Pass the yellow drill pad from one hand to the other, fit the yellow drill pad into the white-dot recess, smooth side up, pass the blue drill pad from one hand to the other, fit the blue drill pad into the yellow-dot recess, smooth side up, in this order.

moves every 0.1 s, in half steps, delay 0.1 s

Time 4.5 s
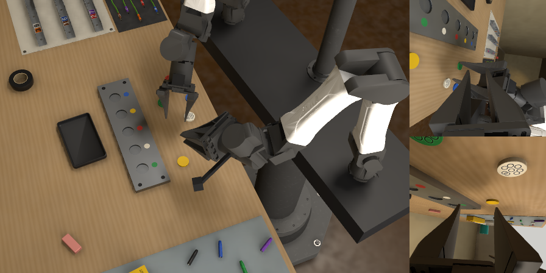C556 R491794461486563423598500482047 L494773432430531564473405516022

hold
hold
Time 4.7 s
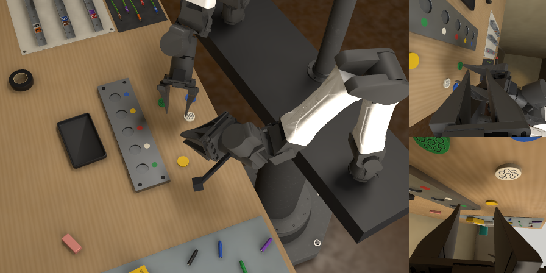C556 R491794463486564424598500482047 L494773432430531564473405516022

hold
R510492485497494501500 L511496492499500502500
R517486457494490499500 L528492485500498500500
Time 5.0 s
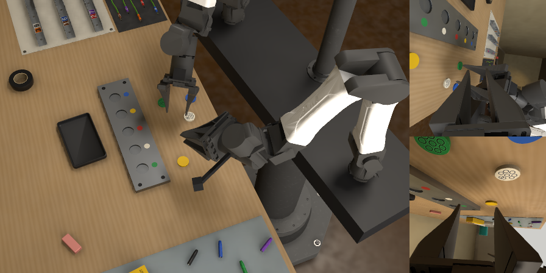C556 R492794463487564424598500483047 L494773432430531564473405516022

R522474424489486499500 L551488474500494500500
R525470399487482500500 L568484462500492500500
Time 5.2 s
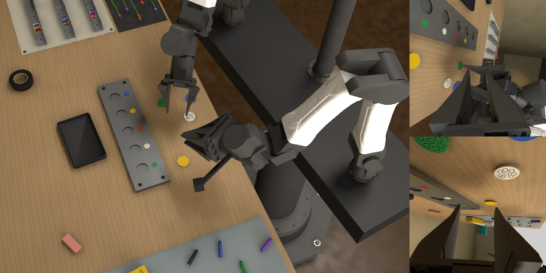C556 R493793460489563423599500485047 L496772430430531564473405516022

R522486400493484501500 L576482453500490500500
R516510417502490501500 L576484453501490498500
